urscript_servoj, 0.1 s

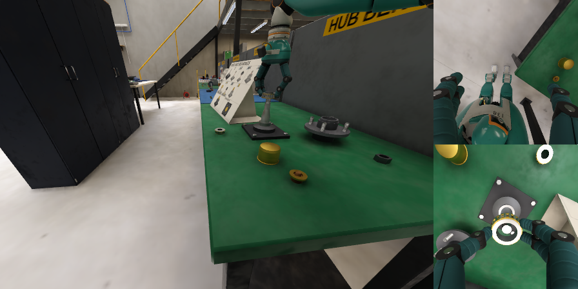R joints 65 83 -47 70 90 -97 3, 474 -539 151, -1 0 -100, 100 1 -1, 39, tips 0 -28 145, 12 28 147, -12 29 146. L joints 124 31 -72 86 -63 97 -5, 366 -65 320, 0 0 -100, 0 -100 0, 126, tips 0 75 145, 12 -74 147, -12 -74 147. Torso joints 481. Camera 179 -58 216, 69 -56 -45, -63 -78 0
servoj([1.1347, 1.4431, -0.8142, 1.2231, 1.5786, -1.6885, 0.0462]) # right
rq_move(175) # right
set_thumb([0.000, -0.028, 0.145]) # right
set_index([0.012, 0.028, 0.147]) # right
set_middle([-0.012, 0.029, 0.146]) # right
servoj([2.1693, 0.5411, -1.2615, 1.5070, -1.0916, 1.6859, -0.0861]) # left
rq_move(0) # left
set_thumb([0.000, 0.075, 0.145]) # left
set_index([0.012, -0.074, 0.147]) # left
set_middle([-0.012, -0.074, 0.147]) # left
set_torso([0.481])

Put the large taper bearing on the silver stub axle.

servoj([1.0685, 1.4299, -0.8157, 1.2405, 1.5729, -1.6200, 0.0535]) # right
rq_move(205) # right
set_thumb([0.000, -0.007, 0.137]) # right
set_index([0.012, 0.010, 0.142]) # right
set_middle([-0.012, 0.011, 0.142]) # right
